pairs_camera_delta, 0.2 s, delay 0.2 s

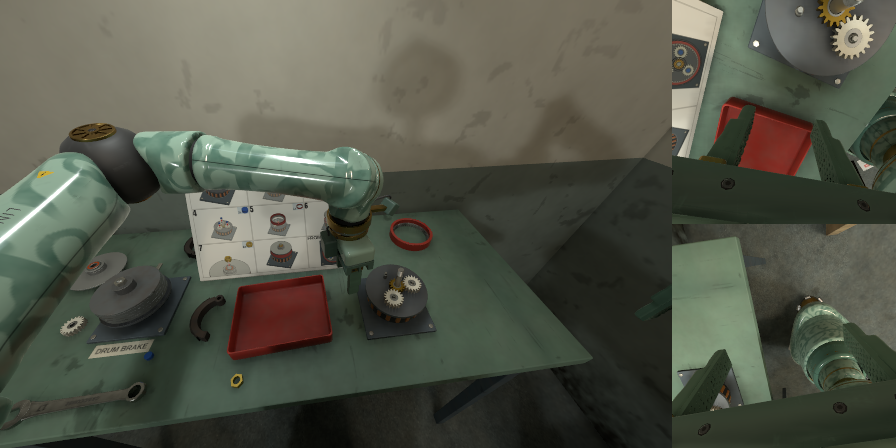R 389 141 221, 1 77 64, 22 62 -75, 110. L 22 98 441, 1 76 65, 30 61 -73, 56. Base. Camera 483, 0 -77 -64

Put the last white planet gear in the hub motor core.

R: position x=+0 y=+0 z=+0 rotation rx=+0.0 ry=+0.1 rz=-0.1 | L: position x=-101 y=+2 z=-10 rotation rx=-0.4 ry=-0.3 rz=+0.4 | base forward=+0 left=+0 turn_left=+0.0
